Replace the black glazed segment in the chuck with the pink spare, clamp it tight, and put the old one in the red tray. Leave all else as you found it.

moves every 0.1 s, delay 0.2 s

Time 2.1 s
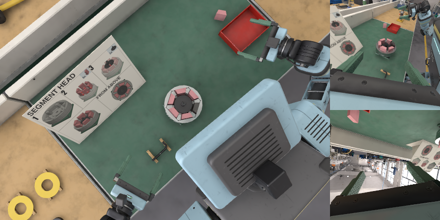C584 R575702340417537542470535411110e674737311 L484695225543543579586507449110e465723125

hold
R500497500 L500498500
R500491500e498494500 L500492500e501491498
R501484500e497488500 L501483499e502482497
R501477499501500501500e498482500 L501476499501500501500e501475497
R500473499e499476503 L500473500e499473499
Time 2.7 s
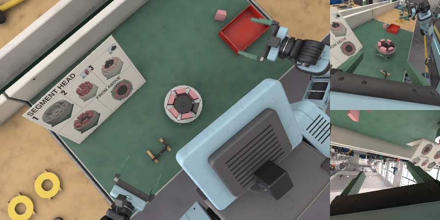C584 R575699340417536542470535411110e673736311 L485692225543543579586507449110e465722125

R500473500e499475503 L500474500e500475500
R500476500e499477501 L500476500e501476499
R500480500e499481498 L501480500e503479499
R501478500e500479497 L501479499e503478499
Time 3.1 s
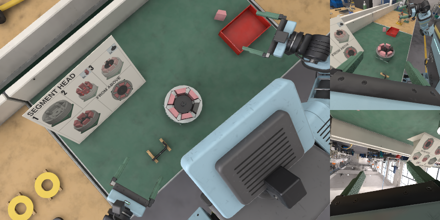C584 R575688340417535543470535411110e673726312 L485681225543543579586508449110e465710124

R501477499e500478497 L500477499e503477499
R500476499e501477497 L500476500e503475499
R499477500500500500500e501476497 L500477500e504476499
R500480501e501477495 L499480501e505477498
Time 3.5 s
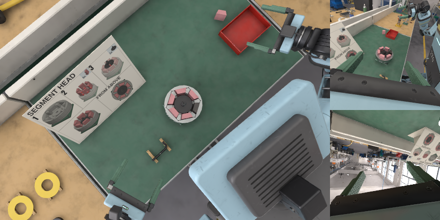C584 R575676340417535542470535411110e672714311 L485670224543543579586508449110e467698124

R499486501e502482493 L499485501e506479497
R499494501499500499500e501488492 L498493501e507486497
R499502501e501495495 L498501502499500499500e504495498
Re501499499 Le500499500
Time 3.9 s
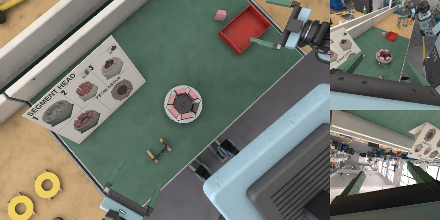C584 R575670340417535542470535411110e673708309 L485663225543543579586508449110e468690123

R499502500
hold
R501497499500500500500
B500500502
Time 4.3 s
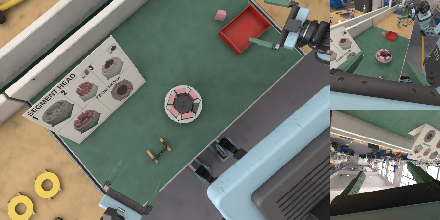C584 R574671340417536542470535411110e673707308 L484664225544543579586506449110e469689123

R500499500 B498498510
B496495524
B494492540
B493489553
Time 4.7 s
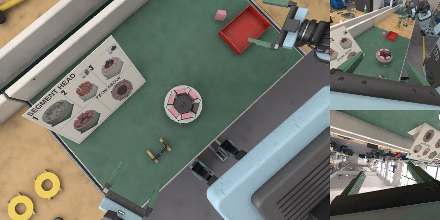C584 R572671340416537540472534410110e672706309 L484664223542543580587506451110e470689121

B491487562
B490486568
B490485572
B491485571
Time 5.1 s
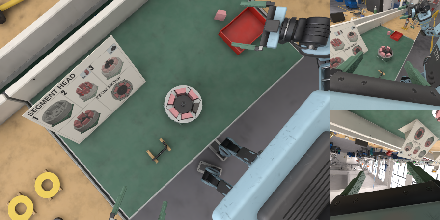C584 R555671336411537526487534407110e660706321 L487664206528543586594506466110e488689105

B491486567
B492488559
B493491548
B495494534
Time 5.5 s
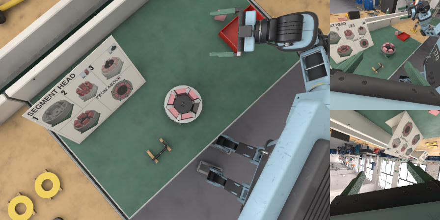C584 R534671327407537507506534406110e640706334 L495664186510543590599507486110e517689087

B497496519
hold
hold
hold
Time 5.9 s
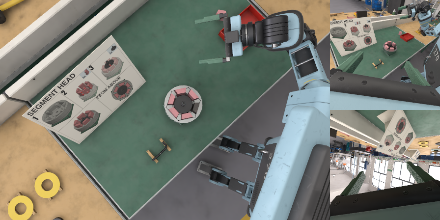C584 R526671322407537499515534407110e628706339 L500664178502543590600507495110e534689080

L500500499
hold
hold
hold
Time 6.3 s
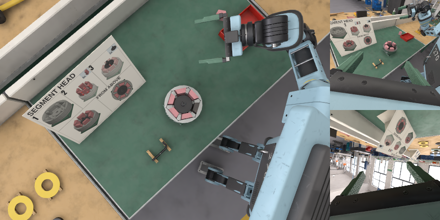C584 R526671322407537499514534407110e629706339 L499664178502543590600507495110e533689080

hold
R499504496505497498490 L500507504498500503492
R498510490512493495464 L499515509496500506470
R497518482521487491500 L498527518493501510500
R496525475529480488460 L497538524490502514463
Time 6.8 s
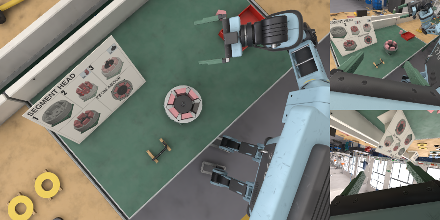C584 R526672321408539498518539410103e629706340 L499666179501545589599509494100e533689080

R496528472532476488463 L497543527488503516500
R497529472531474488460e490472510 L497544527487503517472
R499530474531471488469e482487506 L497545528486503517500
R501531478530468488470e480496504 L497546528485504516485
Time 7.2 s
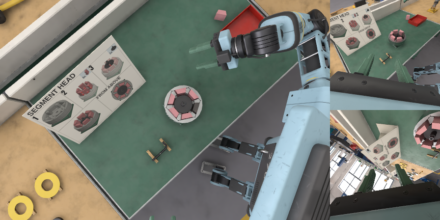C584 R525683311417555492549565443045e630692345 L498682190493557582595528488049e529692085

R505533483529465489500e484498502 L497547529484505516500
R509532489528464490490e489500501 L497547529484506516495
R514531496526462491500 L497547529484506515500
R518532502523460491500 L497547528484506514500
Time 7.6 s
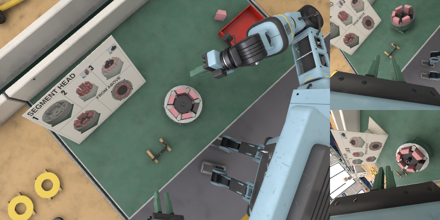C584 R526697302434574484574567504000e623689347 L497702202483571568585546473022e521699096

R521533508520459491500 L498547528483507513500
R524533512518457492500 L498547528482508513500
R525532514516457494500 L497546527483507511500
R525530514513459495500 L498545524484507510500
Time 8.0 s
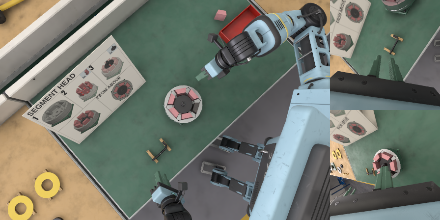C584 R534710304456587478560547565000e624687347 L496722214474581552570553452022e515706112

R519523511509468495500 L499541516489505507500
R512514507505478497500 L499536508494502503500
R506507502502488499500 L500528503498501501500
R502502501501496499500 L500518501
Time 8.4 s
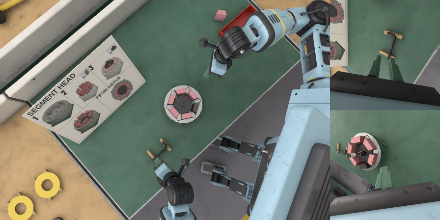C584 R544722309477594474517531594000e628684347 L495743223467587537559550436022e513713128

L500508499
R500500500
hold
L500500500
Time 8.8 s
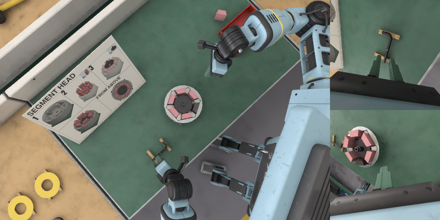C584 R544723310478594473514530594000e628684347 L495747223467587537558550436022e514715127

L500501500500500500503
L499504501
L499508502500500500494
L498513505
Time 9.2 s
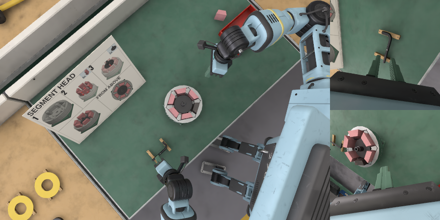C584 R544723309478594474514530594000e628684347 L495748224467587537558550436025e514715127

L496518507500501500500
L495519507
L494518507
L496511505
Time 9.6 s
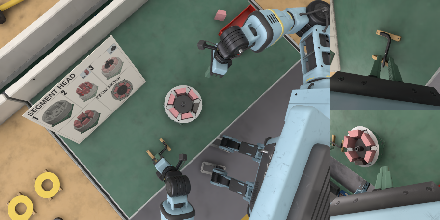C584 R544723309478594474514530594000e628684347 L493755226467587537557550435019e515717129

hold
L499502500500500500481
hold
hold
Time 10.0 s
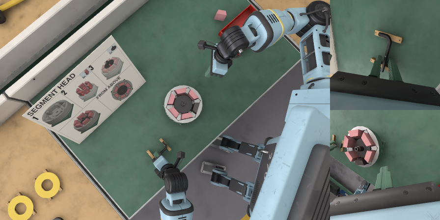C584 R544723309478594474514530595000e628684347 L492757227467587537557550435019e516718130

hold
L500500500
L500495500
L500487500
L500476501
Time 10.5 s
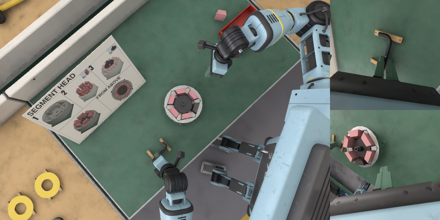C584 R544723309478594474514530594000e628684347 L492757227467587537557550435007e516718130

L500469500
L500470500
L500478500
L500488501
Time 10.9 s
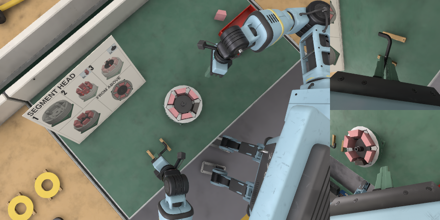C584 R544723309478594474514530594000e628684347 L492746227467587537557550435007e512714131

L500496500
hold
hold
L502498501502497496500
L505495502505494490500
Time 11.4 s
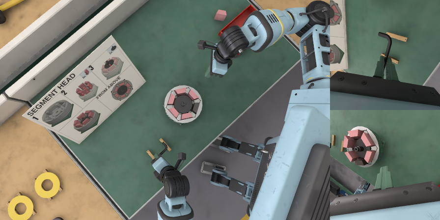C584 R544723309478594474514530594000e628684347 L492743227467587537557550435007e512712131

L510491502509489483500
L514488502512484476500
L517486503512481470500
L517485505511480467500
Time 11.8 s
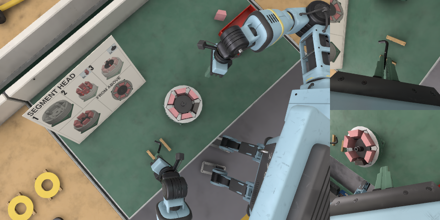C584 R544723309478594474514530594000e628684347 L494741228475588541569545444001e512714131

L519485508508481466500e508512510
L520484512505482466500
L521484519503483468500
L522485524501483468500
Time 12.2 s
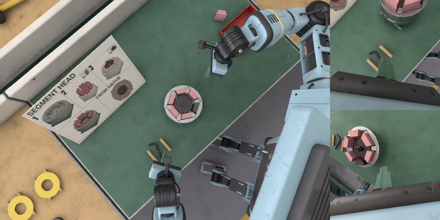C584 R544723309478594474514530594000e628684347 L502734230504586552596512474000e516718132

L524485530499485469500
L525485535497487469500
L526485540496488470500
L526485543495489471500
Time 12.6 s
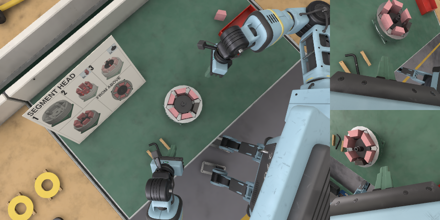C584 R544723309478594474514530595000e628684347 L513727242532575557592460501000e517722148

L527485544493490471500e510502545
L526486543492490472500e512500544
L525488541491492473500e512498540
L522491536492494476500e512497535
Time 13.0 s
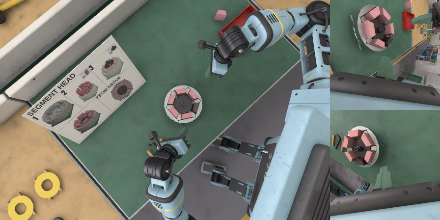C584 R544723309478594474514530595000e628684347 L523721258551563558569429517000e520722162

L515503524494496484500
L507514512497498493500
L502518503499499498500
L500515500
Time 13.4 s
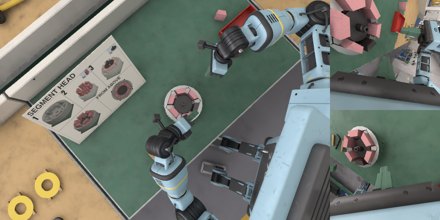C584 R544723310478594474514530594000e628684347 L532718273565550557539414532000e525722176

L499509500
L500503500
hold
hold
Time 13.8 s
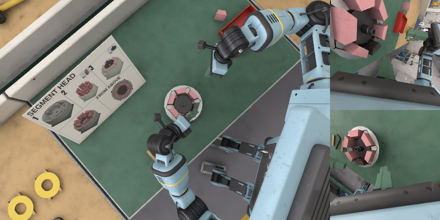C584 R544723309478594474514530594000e628684347 L533724273566550557537413533000e526724176

L495499494498501504514
L488497487496501509512
L478494476492503517500
L471493467487505523507
